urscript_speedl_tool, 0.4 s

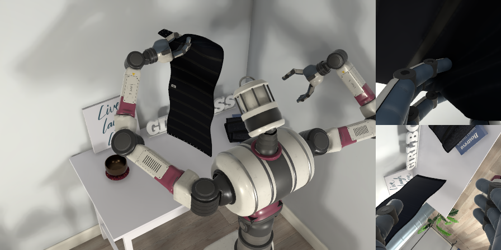R 456 1137 1507, -61 76 19, 61 62 -50, 98, tips 0 -59 146, 23 57 147, 0 57 147, -23 57 147. L -21 869 1467, 85 -6 53, -27 -90 33, 0, tips 0 6 143, 23 7 143, 0 -10 150, -23 12 141. Camera 2370, -1 67 74, 100 2 0

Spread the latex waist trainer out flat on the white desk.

speedl(in_tool([0.000, 0.000, 0.000, 0.00, 0.00, 0.00]), a=5) # right
rq_move(55) # right
set_thumb([0.000, 0.000, 0.000]) # right
set_index([0.000, 0.000, 0.000]) # right
set_middle([0.000, 0.000, 0.000]) # right
set_ring([0.000, 0.000, 0.000]) # right
speedl(in_tool([0.000, 0.000, 0.000, 0.00, 0.00, 0.00]), a=5) # left
rq_move(255) # left
set_thumb([0.000, 0.000, 0.000]) # left
set_index([0.000, 0.000, 0.000]) # left
set_middle([0.000, 0.000, 0.000]) # left
set_ring([0.000, 0.000, 0.000]) # left
